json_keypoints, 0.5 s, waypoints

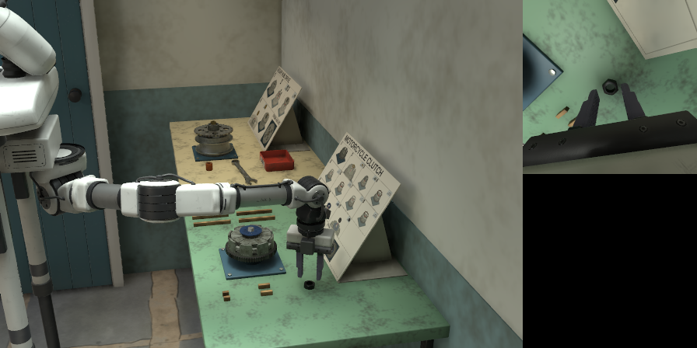R 838 -201 40, 0 0 -100, 90 -44 0, 37. Base. Camera 483 -1480 848, 17 91 -38, 98 -18 -1
{"arm": {"points": [837.5, -200.8, 159.9, 812.4, -188.1, 39.8, 863.3, -213.2, 39.9]}, "base": [0.0, 0.0, 0.000]}

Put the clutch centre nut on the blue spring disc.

{"arm": {"points": [835.9, -205.1, 131.3, 811.1, -191.8, 11.2, 862.5, -215.9, 11.3]}, "base": [0.0, -0.1, 0.000]}
